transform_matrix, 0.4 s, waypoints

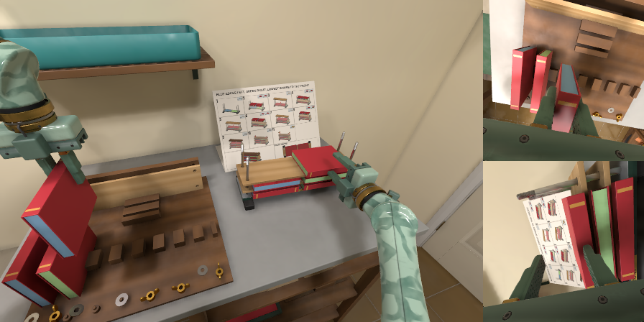R 696 -89 136, 86 50 -6, -6 -2 -100, 56. L 348 448 235, -1 0 -100, 56 -83 -1, 22. Base. Head 18 37. Camera 159 27 511, 76 24 -60, 31 -95 0
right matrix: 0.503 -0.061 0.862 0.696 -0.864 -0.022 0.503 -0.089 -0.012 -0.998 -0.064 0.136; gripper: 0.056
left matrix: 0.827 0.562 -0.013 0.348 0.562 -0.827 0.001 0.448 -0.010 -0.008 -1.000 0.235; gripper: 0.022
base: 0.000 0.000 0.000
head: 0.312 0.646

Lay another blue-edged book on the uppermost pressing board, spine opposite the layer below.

right matrix: 0.504 -0.061 0.862 0.701 -0.864 -0.021 0.503 -0.086 -0.012 -0.998 -0.064 0.136
left matrix: 0.767 0.639 0.053 0.390 0.641 -0.767 -0.028 0.407 0.022 0.055 -0.998 0.236; gripper: 0.000
head: 0.314 0.646
